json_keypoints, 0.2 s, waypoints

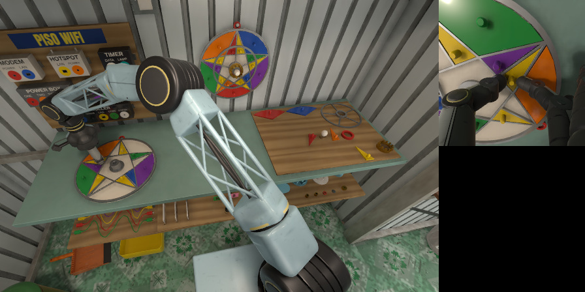R 649 595 35, 0 0 -100, 85 53 0, 14, tips 0 -20 176, 30 109 170, 0 17 178, -30 103 173. Base. Camera 17 189 724, 65 -13 -75, -19 -98 0
{"arm": {"points": [648.8, 594.5, 154.7, 634.6, 586.1, 34.6, 663.5, 604.0, 34.7], "thumb": [0.0, -20.1, 175.7], "index": [30.3, 109.2, 169.5], "middle": [0.0, 17.2, 178.0], "ring": [-30.3, 102.9, 173.5]}, "base": [0.0, 0.0, 0.000]}

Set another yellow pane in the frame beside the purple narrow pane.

{"arm": {"points": [648.8, 594.8, 165.0, 626.8, 581.4, 44.9, 671.6, 609.2, 45.2], "thumb": [0.0, -28.6, 175.7], "index": [30.3, 120.5, 160.8], "middle": [0.0, 25.7, 178.0], "ring": [-30.3, 117.9, 163.1]}}
